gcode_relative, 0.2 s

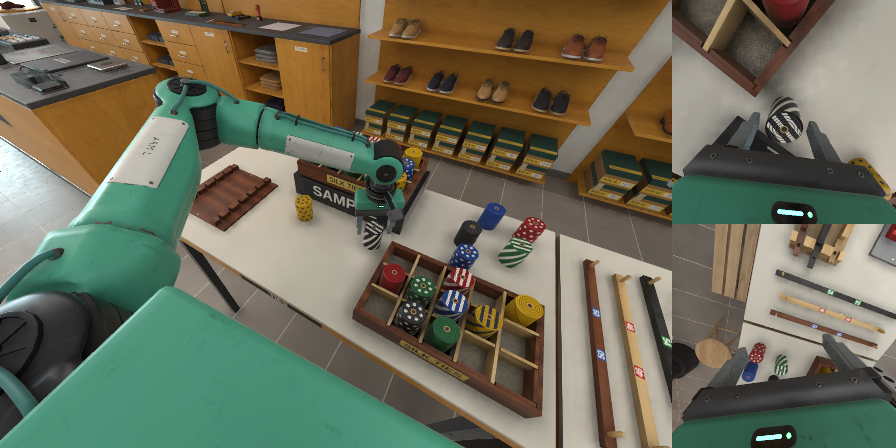R 704 -422 262, 0 1 -100, -92 -40 0, 110. L 563 131 64, 0 0 -100, -45 89 0, 70. Base. Camera 128 33 561, 61 29 -74, 43 -90 0

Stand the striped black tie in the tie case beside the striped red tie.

T2 G91 G1 X-0.3 Y-0.3 Z-6.6
